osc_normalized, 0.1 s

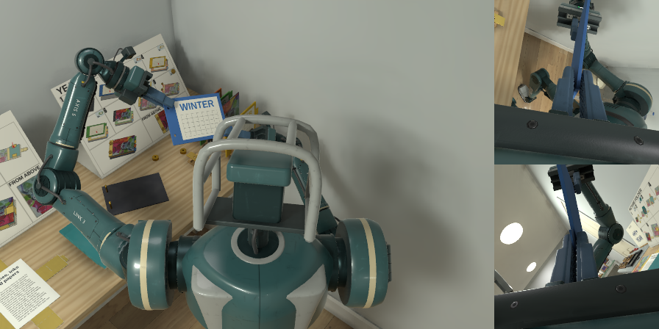R 468 67 230, -23 84 49, 48 54 -69, 3. L 454 214 335, 3 -80 -60, -49 -53 69, 9. Base. Camera -556 30 1071, 73 -1 -68, -1 -100 0

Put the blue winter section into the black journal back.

[0.000, 0.000, 0.000, 0.000, 0.000, 0.000, 1.00, 0.000, 0.000, 0.000, 0.000, 0.000, 0.000, 0.62, 0.000, 0.000, 0.000]
